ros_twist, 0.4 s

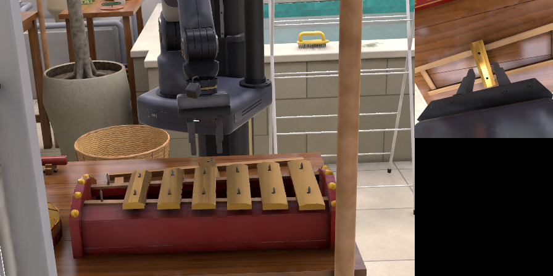R 383 234 73, 14 10 -99, 54 -84 0, 45. Base. Camera 1581 895 585, -83 -45 -34, -47 88 -5

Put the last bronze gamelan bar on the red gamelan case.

twist: {linear: {x: -0.014, y: -0.001, z: -0.038}, angular: {x: -0.01, y: 0.00, z: 0.02}}
gripper: {position: 0.045}
cmd_vel: {linear: {x: 0.000, y: 0.000}, angular: {z: 0.000}}
